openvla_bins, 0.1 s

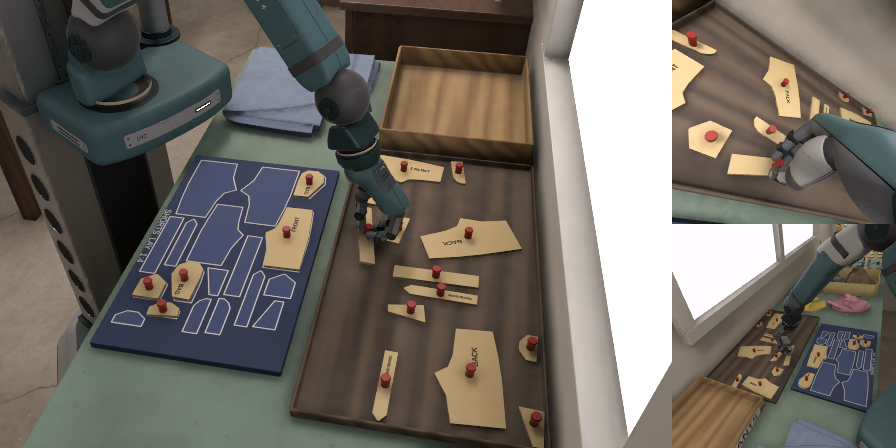R 52 4 1046, -28 59 76, 81 56 -14, 7, tips 15 35 124, 24 57 126, 6 57 125. Base. Camera 738, 0 -74 -67

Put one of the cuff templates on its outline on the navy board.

127 122 122 128 128 128 8 128 128 128 128 128 128 128 128 128 128 128 128
